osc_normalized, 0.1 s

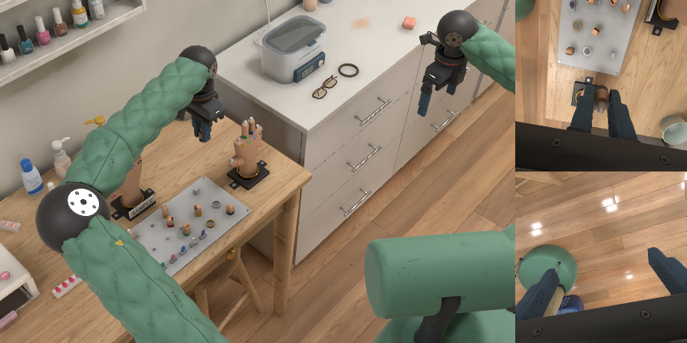R 464 -631 268, 0 0 -100, 0 -100 0, 110. L 792 -140 236, 0 0 -100, 100 6 0, 17. Base. Camera -106 528 1313, 49 -47 -74, -68 -73 1

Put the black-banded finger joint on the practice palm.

[0.000, 0.000, 0.000, 0.000, 0.000, 0.000, -1.00, -0.004, -0.141, 0.047, 0.000, 0.000, 0.000, 1.00, 0.000, 0.000, 0.000]
